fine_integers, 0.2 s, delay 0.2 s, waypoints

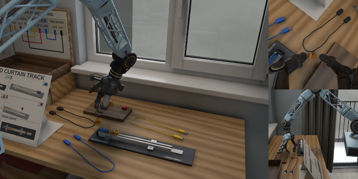R 678 -18 80, -28 35 -89, 68 73 7, 34, tips 0 -30 176, 30 125 157, 0 27 178, -30 122 159. Camera -115 -736 666, 76 50 -42, 55 -83 1
67772,-1755,8016,-9817,-25374,-3225,3381,0,-2966,17600,3034,12461,15685,0,2745,17788,-3034,12243,15906

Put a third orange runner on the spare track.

68118,-1253,6916,-1310,-26114,-1240,3359,0,-3042,17592,3034,12498,15666,0,2727,17793,-3034,12492,15665
